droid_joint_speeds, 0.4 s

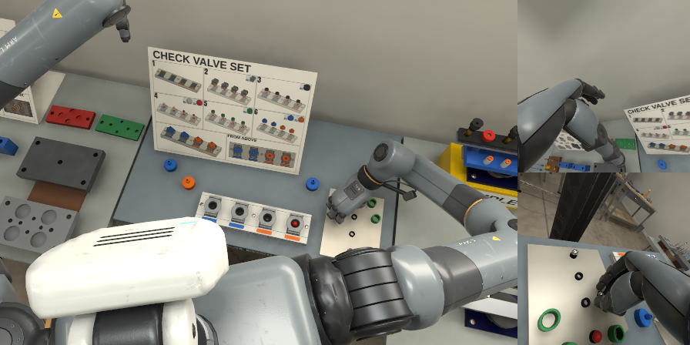R joints -3 76 -37 86 -66 67 54, 313 -362 23, 0 0 -100, -34 94 0, 7, tips 17 32 124, 24 58 125, 6 54 125, -13 40 67. L joints 84 46 -50 100 62 -97 64, 624 47 506, 0 0 -100, -100 0 0, 96, tips 17 13 122, 29 -106 123, 6 -107 125, -18 -107 121. Torso joints 794. Camera 24 -73 1032, 41 -9 -91, -21 -98 0

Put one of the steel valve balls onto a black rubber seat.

[-0.06, 0.12, 0.07, 0.20, 0.07, -0.06, 0.17, 1.00, 0.003, 0.007, -0.003, 0.000, -0.002, -0.001, 0.000, 0.000, 0.000, 0.000, 0.000, -0.010, 0.00, 0.00, 0.00, 0.00, 0.00, 0.00, 0.00, 0.00, 0.000, 0.000, 0.000, 0.000, 0.000, 0.000, 0.000, 0.000, 0.000, 0.000, 0.000, 0.000, 0.000]
